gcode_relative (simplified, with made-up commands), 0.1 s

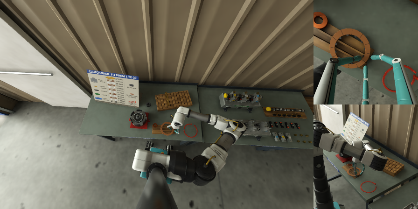R 317 -104 27, 0 -1 -100, 20 -98 1, 35, tips 0 -23 200, 22 13 199, -20 11 200. Base. Camera 38 4 1115, 42 9 -91, 20 -98 0

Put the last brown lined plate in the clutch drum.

G91 G1 X-0.4 Y1.8 Z4.4 A0.0 B0.0 C0.0 S32.9
M100 (index) -1.1 -0.5 -0.4
